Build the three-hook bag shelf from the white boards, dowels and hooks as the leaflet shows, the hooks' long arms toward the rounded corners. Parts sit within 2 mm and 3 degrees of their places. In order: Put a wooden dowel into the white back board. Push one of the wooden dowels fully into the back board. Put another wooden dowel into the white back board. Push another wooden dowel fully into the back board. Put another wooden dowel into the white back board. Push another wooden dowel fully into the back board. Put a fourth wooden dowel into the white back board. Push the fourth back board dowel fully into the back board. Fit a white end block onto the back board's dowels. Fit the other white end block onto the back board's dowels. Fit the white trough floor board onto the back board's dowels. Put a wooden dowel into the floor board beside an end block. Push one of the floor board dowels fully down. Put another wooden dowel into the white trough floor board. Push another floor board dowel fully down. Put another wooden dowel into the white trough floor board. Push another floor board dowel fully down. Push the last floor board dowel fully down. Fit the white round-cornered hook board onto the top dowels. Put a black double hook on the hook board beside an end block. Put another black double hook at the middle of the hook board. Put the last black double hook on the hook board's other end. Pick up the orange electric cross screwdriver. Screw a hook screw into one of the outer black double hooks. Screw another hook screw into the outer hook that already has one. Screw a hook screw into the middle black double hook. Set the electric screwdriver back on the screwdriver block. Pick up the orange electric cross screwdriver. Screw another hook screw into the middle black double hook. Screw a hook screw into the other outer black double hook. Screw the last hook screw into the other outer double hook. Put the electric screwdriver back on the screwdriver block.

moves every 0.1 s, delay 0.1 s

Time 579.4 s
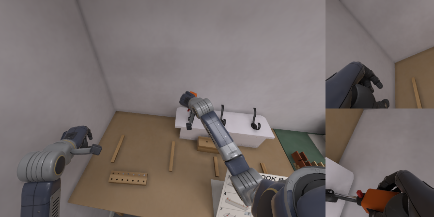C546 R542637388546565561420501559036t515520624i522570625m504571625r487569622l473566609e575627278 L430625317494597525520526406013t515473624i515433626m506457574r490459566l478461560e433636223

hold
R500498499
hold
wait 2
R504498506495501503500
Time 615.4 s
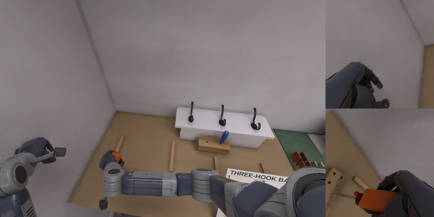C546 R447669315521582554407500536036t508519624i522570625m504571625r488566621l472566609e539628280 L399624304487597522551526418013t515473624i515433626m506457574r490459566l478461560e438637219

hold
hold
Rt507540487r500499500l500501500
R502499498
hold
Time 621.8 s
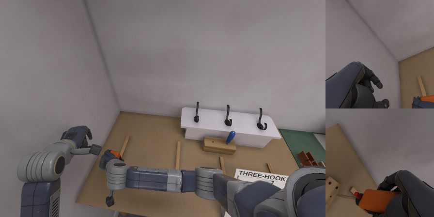C546 R447666315515582555402504521036t507519624i520569625m505571625r487567622l473566609e542628282 L430625317494596526520526406013t515473624i515433626m506457574r490459566l478461560e432636223

hold
L516495498500500501500
L510497499
hold
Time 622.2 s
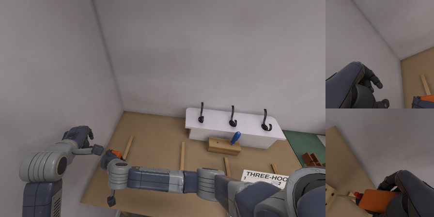C546 R449666315515582554402504522036t507519624i520569625m505571625r487567622l473566609e545629281 L432625317495597526520526406013t515473624i515433626m506457574r490459566l478461560e434636223

hold
hold
hold
hold
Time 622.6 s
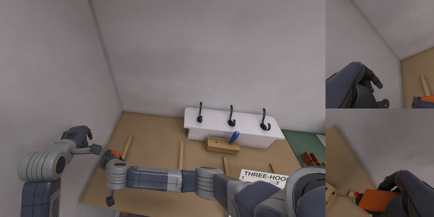C546 R448667315515582554402504521036t507519624i520569625m505571625r487567622l473566609e544628281 L430625317495597525520526406013t515473624i515433626m506457574r490459566l478461560e433636223

hold
R501498511499499500500
R496499525498497498500
R492499535496493495500 L498500500
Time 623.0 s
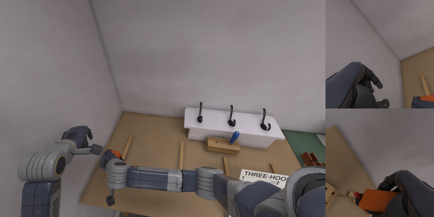C546 R447667317515583554402504521036t507519624i520569625m505571625r487567622l473566609e542628283 L430625317495597526520526406013t515473624i515433626m506457574r490459566l478461560e432636223

R491499540493489493500
R492497542492488492500
R494496539492488492500
R497496524491488493500
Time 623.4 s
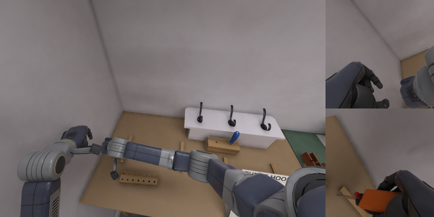C546 R444667334517586549401516506036t507519624i520569625m505571625r487567622l473566609e537618294 L430625317495597525520526406013t515473624i515433626m506457574r490459566l478461560e433636223

R500496506491488493500
R504497483492488493500
R507498466492488493500
R509501461493488493500
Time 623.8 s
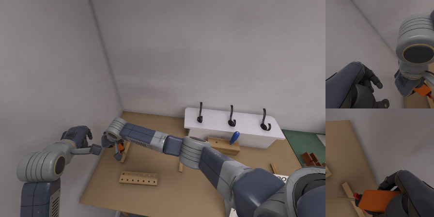C546 R443666337519589541405527486036t507519624i520569625m505571624r487566622l473566609e531610299 L430625317495597526520526406013t515473624i515433626m506457574r490459566l478461560e433636222

R509503465493489493500e500500500
R507508479494492494500
R503512493496495496500
R501509499498498498500
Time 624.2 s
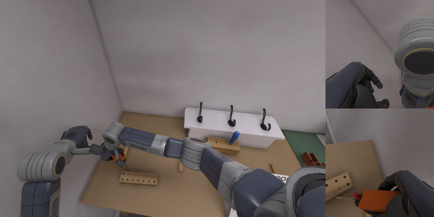C546 R446669324522591535412534468036t507519624i520569625m505571624r487566622l473566609e531611299 L430625317495597526520526406013t515473624i515433626m506457574r490459566l478461560e433636223

R501502500 L501500499
R501499499500500500500
hold
R502498498
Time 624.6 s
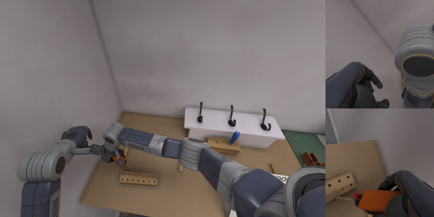C546 R446672324523591533413535465036t507519624i520569625m505571624r487566622l473566609e530611298 L430625317495597525520526406013t515473624i515433626m506457574r490459566l478461560e433636222

hold
hold
R501501498500500501500
R500504497499501502500
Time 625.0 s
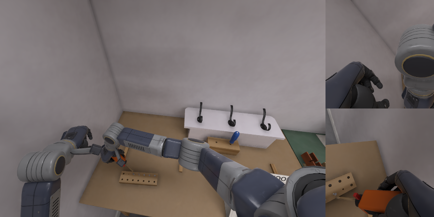C546 R446671324523591533413535465036t507519624i520569625m505571624r487566622l473566609e530611298 L430625317495597526520526406013t515473624i515433626m506457574r490459566l478461560e433636223

R501504497499501502500
R502502497
hold
hold
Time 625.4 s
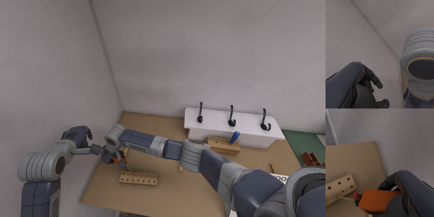C546 R446674323522592532412533466036t507519624i520569625m505571624r487566622l473566609e531612298 L430625317495597526520526406013t515473624i515433626m506457574r490459566l478461560e433636223

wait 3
R500498499
Rm499485494r500499501l500501500
hold
hold
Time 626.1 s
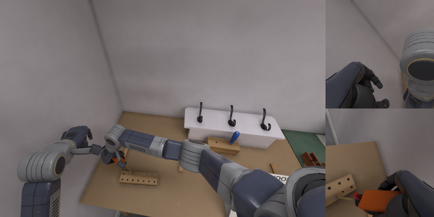C546 R446674323522592532412533466036t507519624i519569625m504571624r487566622l473566609e531612298 L430625317495597526520526406013t515473624i515433626m506457574r490459566l478461560e433636223

R502500498r500501500l500499500
R503502498i501477491r500503500
R503502498
Ri501478492m501486495r501495498
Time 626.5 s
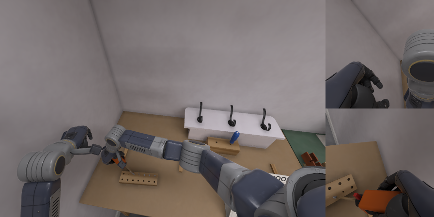C546 R446674323521592532412533466035t506519624i520569625m504570624r487568623l473566609e531613297 L430625317495597526520526406013t515473624i515433626m506457574r490459566l478461560e433636223

R502500498r501492497l500501500
hold
R502500498m500486494r500497499
hold
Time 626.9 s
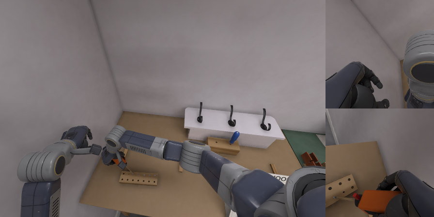C546 R446675323521592532412533466035t506519624i522569625m505571624r488565621l473567609e531613297 L430625317495597526520526406013t515473624i515433626m506457574r490459566l478461560e433636223

hold
hold
hold
hold
